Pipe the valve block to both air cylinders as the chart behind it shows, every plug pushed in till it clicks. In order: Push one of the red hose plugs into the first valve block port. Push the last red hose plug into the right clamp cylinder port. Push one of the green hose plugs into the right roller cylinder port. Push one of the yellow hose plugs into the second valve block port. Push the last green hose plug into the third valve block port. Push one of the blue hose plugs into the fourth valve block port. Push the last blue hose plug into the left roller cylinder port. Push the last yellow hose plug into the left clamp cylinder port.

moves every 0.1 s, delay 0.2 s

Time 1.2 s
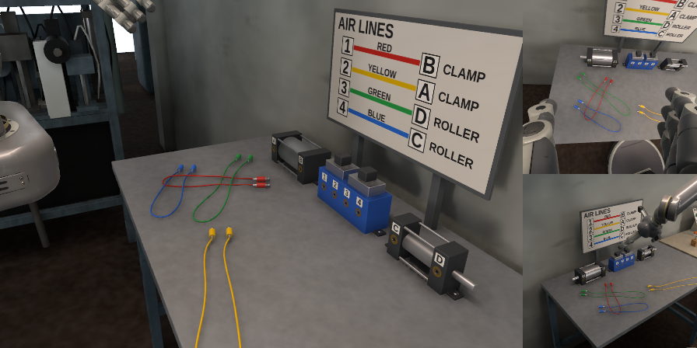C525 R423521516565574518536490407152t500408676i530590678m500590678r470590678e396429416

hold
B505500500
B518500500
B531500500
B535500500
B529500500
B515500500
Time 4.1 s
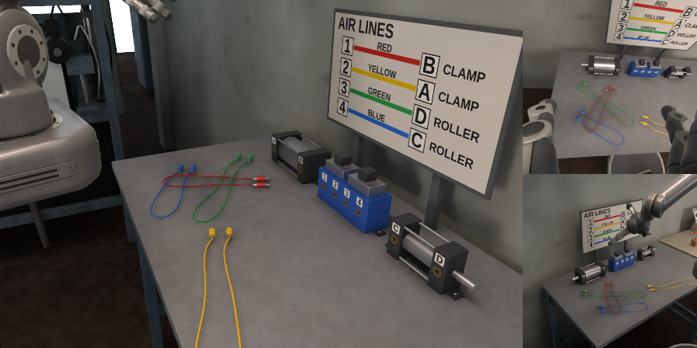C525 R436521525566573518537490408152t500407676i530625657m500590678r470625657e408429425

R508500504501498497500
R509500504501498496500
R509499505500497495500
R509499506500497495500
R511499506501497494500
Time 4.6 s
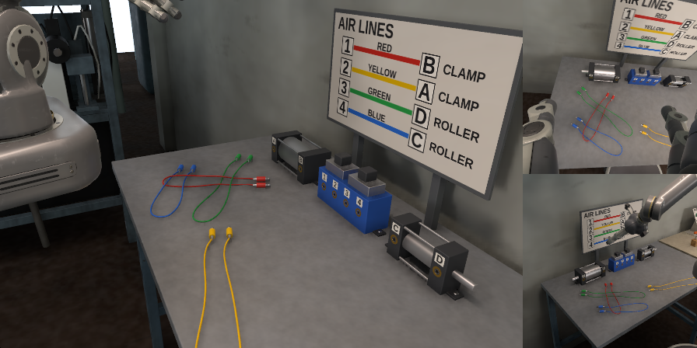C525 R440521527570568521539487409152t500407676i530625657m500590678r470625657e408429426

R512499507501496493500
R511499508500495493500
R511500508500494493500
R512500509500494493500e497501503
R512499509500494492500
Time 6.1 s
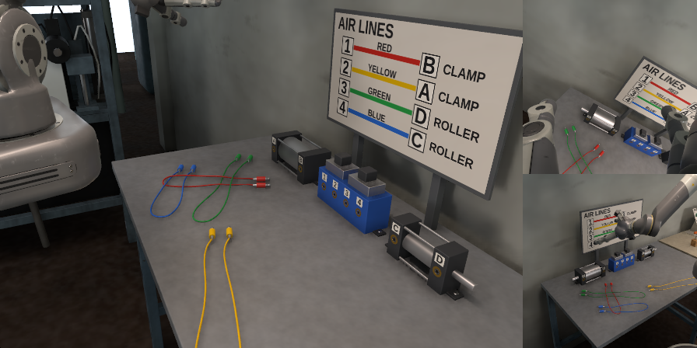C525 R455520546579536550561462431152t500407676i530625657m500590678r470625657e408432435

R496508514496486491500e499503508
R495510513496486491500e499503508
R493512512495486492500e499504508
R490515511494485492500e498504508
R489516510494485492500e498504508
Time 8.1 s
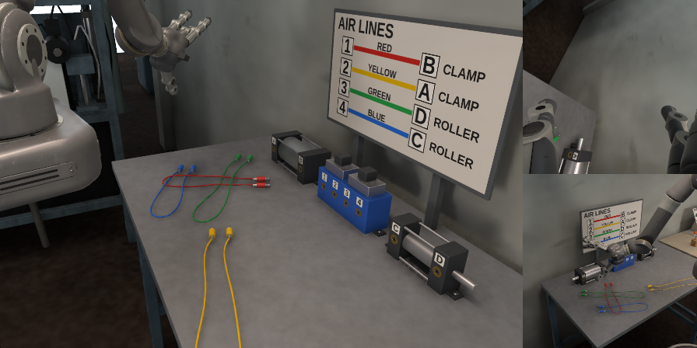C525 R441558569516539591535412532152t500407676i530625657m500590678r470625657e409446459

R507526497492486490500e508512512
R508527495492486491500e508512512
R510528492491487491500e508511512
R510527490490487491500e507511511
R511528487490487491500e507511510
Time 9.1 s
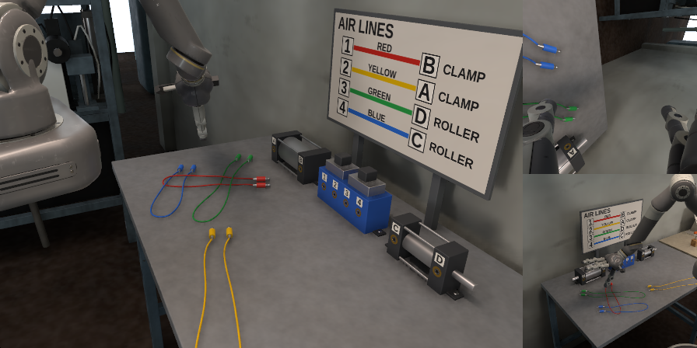C525 R451589559492567574478426564152t500407676i530625657m500590678r470625657e416459472

R517526480489492494500
R518525481489493494500
R519523481489495494500
R519521482489496495500
R520520482489497495500
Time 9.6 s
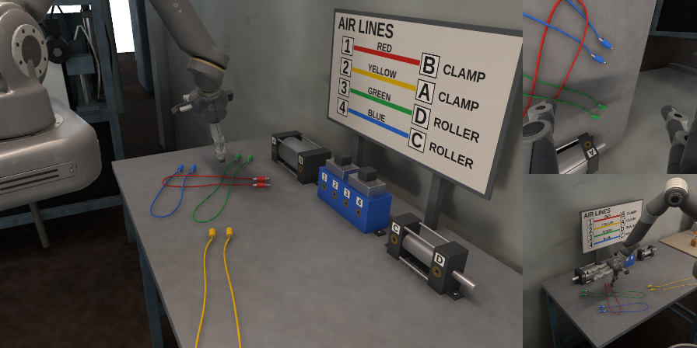C525 R460604548491581557459444572152t500407676i530625657m500590678r470625657e420466477

R521519483490498495500
R520517485490499495500
R521515487491499494500e501511507
R520513488492500494500e502510505
R521511488493501494500e500510505
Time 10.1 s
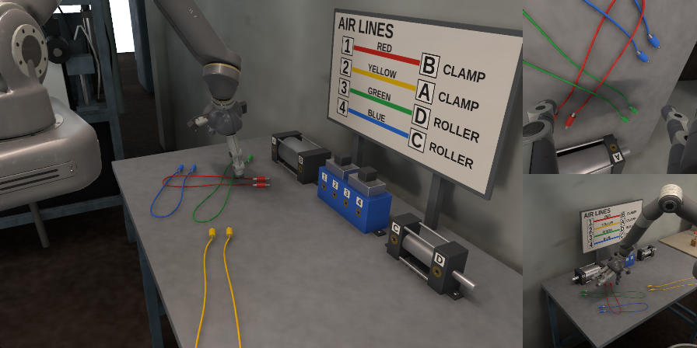C525 R472615539496591540451463579152t500407676i530625657m500590678r470625657e421473482

R520510489493501494500e499510506
R518508492494501495500e499510506
R517508493494501495500e499509505
R517506494495501495500e499508504
R516505494496501495500e499508504
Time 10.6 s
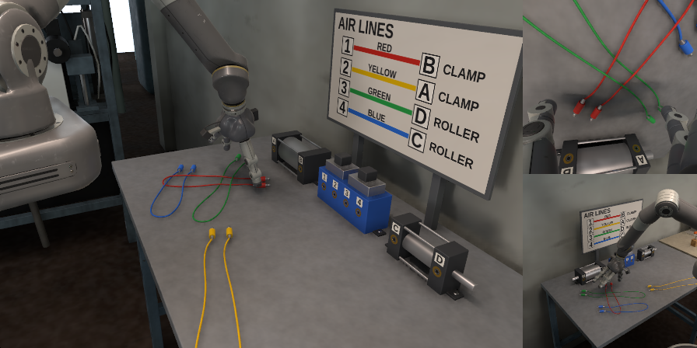C525 R483621533506596528449479583152t500407676i530625657m500590678r470625657e422478485

R514504496496501495500e499506503
R512503497497501496500
R511503497498501496500
R509502497498500497500
R508501498498500497500e499504502
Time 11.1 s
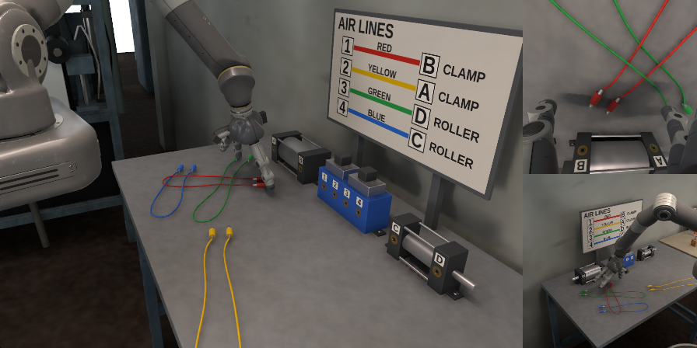C525 R491623530515597521449489585152t500407676i530625657m500590678r470625657e422482486

R507501499e501502501
R505501499499500498500e501502501
R503501499
hold
hold
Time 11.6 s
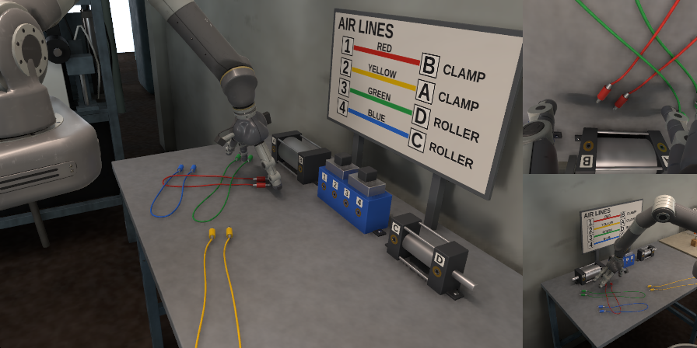C525 R495624529519596518449494586152t500407676i530625657m500590678r470625657e422484487

hold
R500502499t500508500m500492500
R500504498500501500500t500512500m500488500
R500508498t500511500m500489500
R501511498t500509499m500490499
R501515499t500508499m500489499
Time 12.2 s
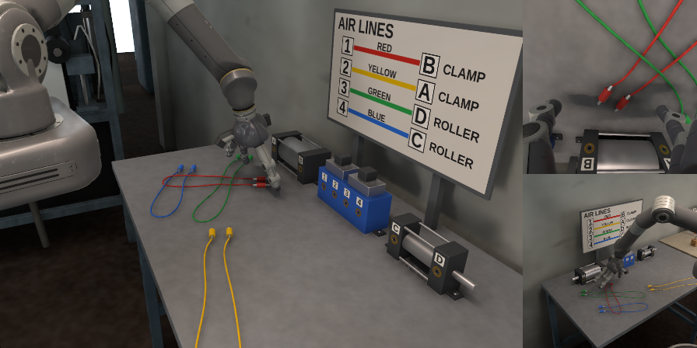C525 R495626529519596518450494586140t500417677i530625657m500580679r470625657e422485488

R500517500t500507500m500489500
R500516500t500507500m500488500
R500512500t500507500m500487500
R499515499t500509500m500488500
R499517500t500510500m500488500
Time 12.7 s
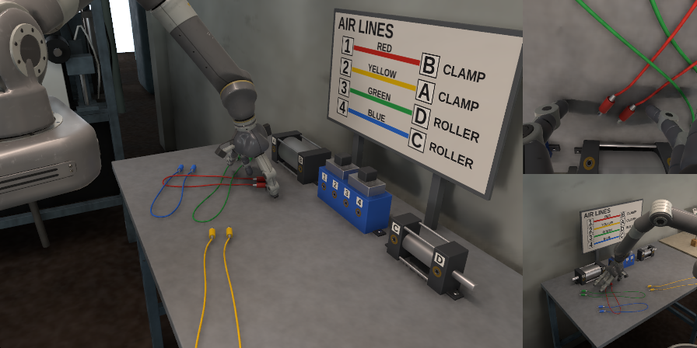C525 R495632529520596517450495586114t500426676i530625657m500564678r470625657e424490489

R498518501t500511501m500488498
R498518501t500513501m500488494
Rt500516502m500487492
Rt500517502m500485485
Rt500517502m500488488
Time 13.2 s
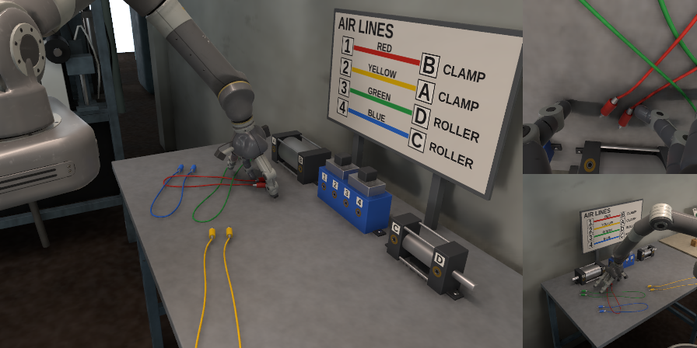C525 R496634528523596514450500586091t500431674i530625657m500545674r470625657e420494491

Rt500518502m500490492
Rt500519501m500491497
Rt500518500m500494499
Rm500495500
Rt500517500m500498500
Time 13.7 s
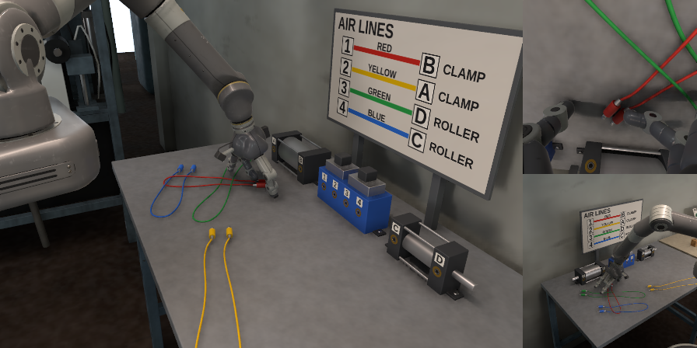C525 R496634527524596513448502586069t500435675i530625657m500527660r470625657e419495492

Rt500517500
Rt500515502
Rt500506502i500499500m500497498r500499500
Rt500514502i500497503m500489495r500497503
Rt500524501i500493506m500483492r500493506
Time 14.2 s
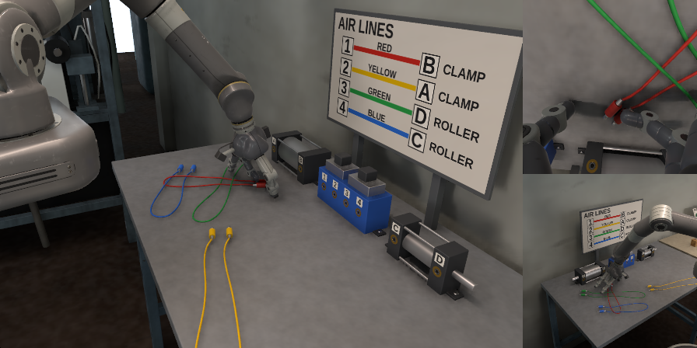C525 R496634527524596513449502586066t500435674i530625657m500524660r470625657e419495491

Rt500529500i500493506m500483492r500493506
Ri500491508m500490495r500491508
Rt500528500i500492506m500496499r500492506
Ri500494504m500498501r500494504
Ri500495504m500499501r500495504
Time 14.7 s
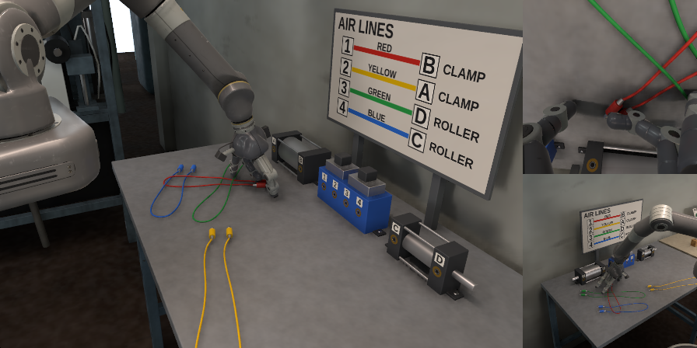C525 R497634526525596512448502586043t500439675i530614666m500506651r470614666e419495492

Ri500495503r500495503
Rt500524494i500495503m500486497r500495503
Rt500511495i500511491m500513508r500512491
Rt500521488i500516488m500522508
Rt500519483i500515488
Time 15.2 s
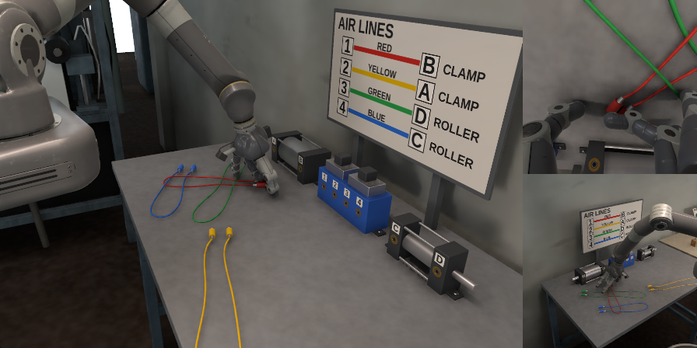C525 R497634527523596514450500587020t500456671i530607670m500499652r470606671e420494491

Rt500517484i500510491m500515504r500509492
Rt500509490i500503497m500514507
Rt500499500i500505495m500513508
R501502501501500501500t500496505i500505495m500506503
R500499500t500496505m500501501
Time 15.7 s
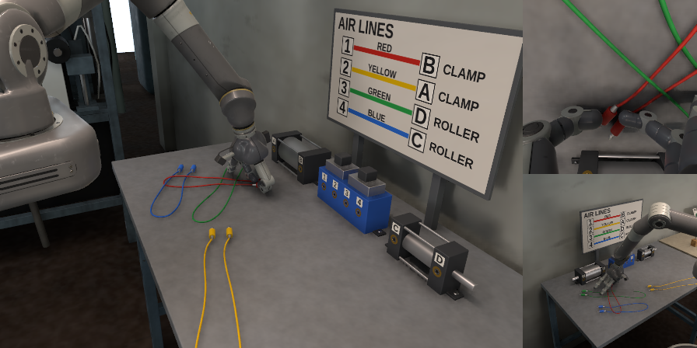C525 R495638528520596518449495586022t500478652i530621660m500524660r470623658e425494490

hold
Rm500497499
hold
R501497500
R501492500t500499501
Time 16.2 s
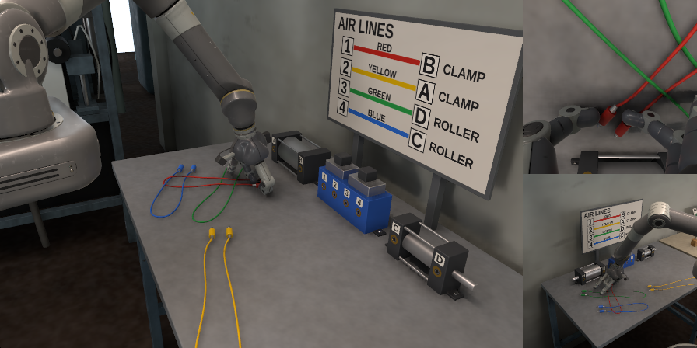C525 R495638529519597518449494586028t500474657i530622660m500526661r470625657e426493490

R500488500
R499487500
R499488500
R500490500
R501492500
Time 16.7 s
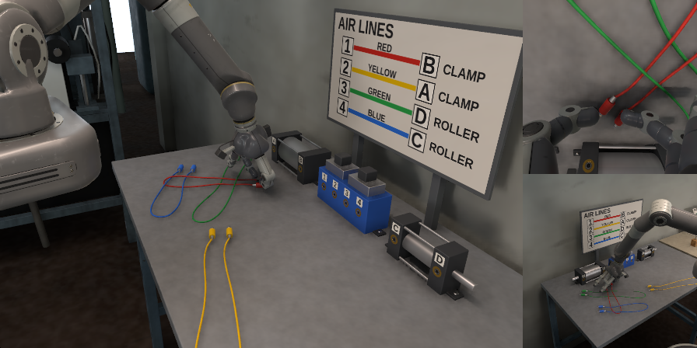C525 R495632529519596518449494586028t500474658i530622660m500525660r470625657e425490489

R500495500
R500498500
hold
hold
hold
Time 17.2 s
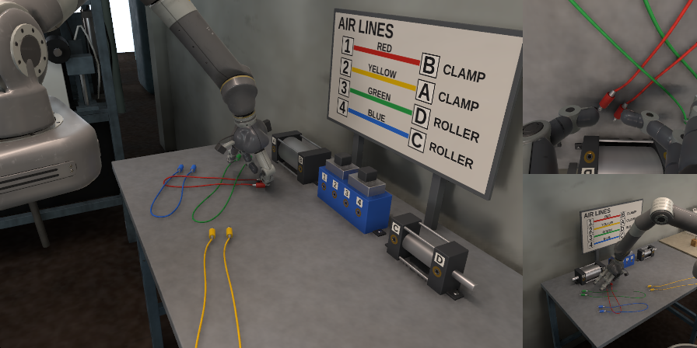C525 R495629529519596518449494586028t500474658i530622660m500525660r470625657e424488488

R499505499500501500500
R499510499500503500500
R499513500500504500500
R500513501500504500500
R500512500500504500500
R500510500
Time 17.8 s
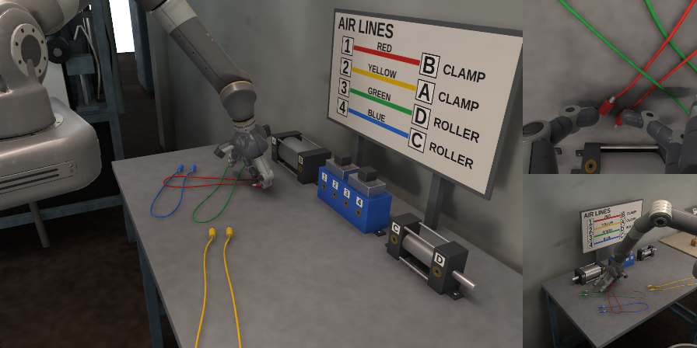C525 R495634529519597517453494588028t500474658i530622660m500525660r470625657e423491489

R499507500500502499500
R500505500
hold
hold
Rm500499500
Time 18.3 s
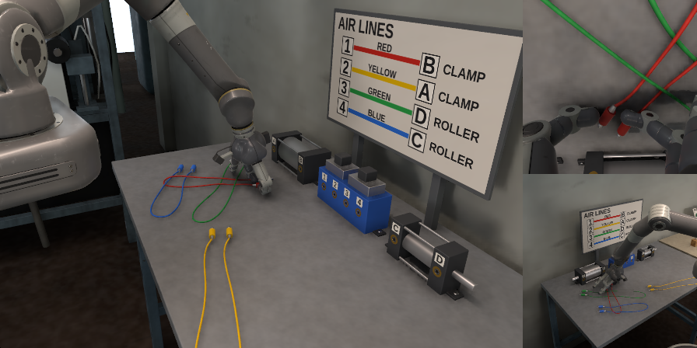C525 R495638529521596516457494590028t500474658i530622660m500525660r470625657e423495491

hold
Rt500504500i500503497m500495500
R499501500m500495500
Rt500504500m500495500
R499500500t500503500m500495500
